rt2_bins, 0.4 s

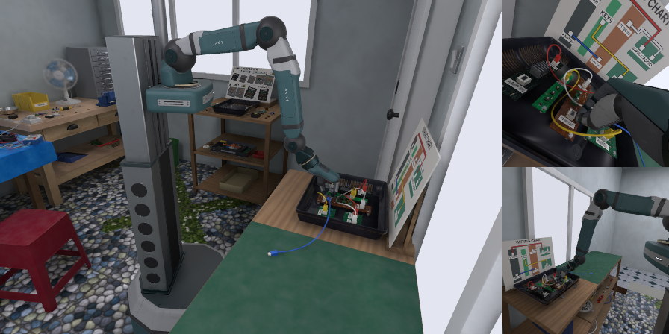R 615 -152 826, 13 3 -99, 92 -38 10, 0, tips 15 40 124, 17 56 126, 6 44 66. Base. Camera 376 -1080 1358, -4 91 -42, 100 6 2

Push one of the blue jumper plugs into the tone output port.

0 131 136 127 128 128 131 255 128 129 127 128 128 128 128 128 128 128 128 128
